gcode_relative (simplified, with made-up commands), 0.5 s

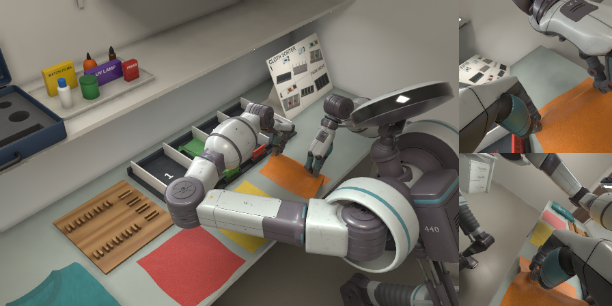R 433 -142 82, 0 4 -100, -4 100 4, 0, tips 21 52 152, 30 68 155, 7 59 151. L 609 -141 85, 0 -5 -100, -3 100 -5, 0, tips 19 -43 154, 26 -61 154, 5 -60 154. Base. Camera -143 965 1131, 53 -57 -63, -72 -69 2

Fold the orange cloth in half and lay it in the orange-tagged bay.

T1 G91 G1 X0.1 Y-1.1 Z1.6 A0.3 B-0.4 C0.0 S0.0
T2 G91 G1 X0.0 Y1.4 Z2.3 A0.0 B0.0 C0.0 S0.2
